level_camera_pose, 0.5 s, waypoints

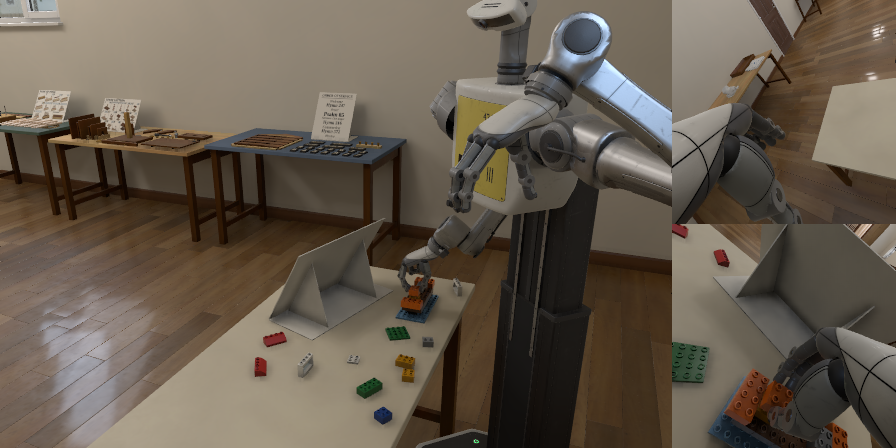R 235 818 1627, 0 100 0, -92 0 39, 26, tips 15 29 133, 26 71 135, 6 71 135, -11 47 61. L 225 250 793, 0 100 0, 94 0 34, 104, tips 9 10 133, 25 -112 135, 6 -113 135, -11 -113 131. Base. Camera 917, -1 34 94, 100 2 0
R559705657500600500408500539026t500500500i500500500m500500500r500500500 L556563448500600500594500534104t500500500i500500500m500500500r500500500 B500500500

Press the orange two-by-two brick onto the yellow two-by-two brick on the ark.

R559706657500600500408500539011t499528490i497485495m500488495
